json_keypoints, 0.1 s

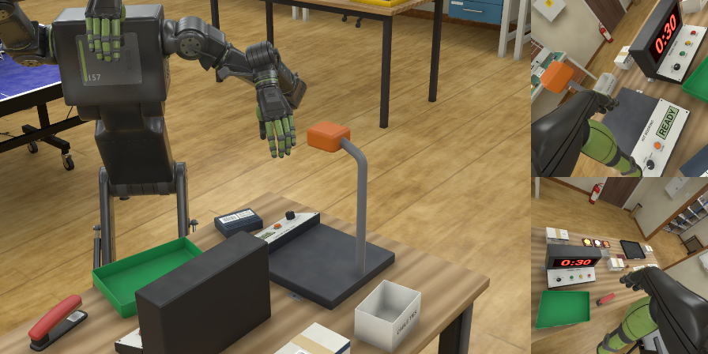R 419 85 1310, 0 0 -100, 100 0 0, 96, tips 15 -12 123, 21 106 124, 4 106 125, -13 107 122, -28 104 102. L 349 416 1030, 0 0 -100, -97 -24 0, 96, tips 15 12 123, 21 -106 124, 4 -106 125, -13 -107 122, -28 -104 102. Camera 1976 364 1748, -90 2 -45, 4 100 -4
{"right": {"points": [418.7, 85.2, 1430.1, 360.5, 85.0, 1310.2, 476.5, 84.9, 1310.0], "thumb": [14.9, -12.0, 123.1], "index": [21.1, 105.6, 124.2], "middle": [3.9, 106.3, 125.3], "ring": [-12.6, 106.7, 121.6], "little": [-28.2, 104.3, 102.2]}, "left": {"points": [348.0, 416.5, 1149.8, 292.3, 402.4, 1029.5, 404.9, 430.3, 1030.0], "thumb": [15.0, 12.0, 123.1], "index": [21.1, -105.7, 124.2], "middle": [4.0, -106.2, 125.3], "ring": [-12.6, -106.9, 121.5], "little": [-28.2, -104.4, 102.2]}}

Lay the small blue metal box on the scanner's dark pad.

{"right": {"points": [418.9, 85.3, 1430.2, 360.6, 85.1, 1310.4, 476.6, 85.0, 1310.1]}, "left": {"points": [349.6, 402.3, 1097.4, 294.6, 385.2, 977.2, 405.5, 418.9, 977.6]}}
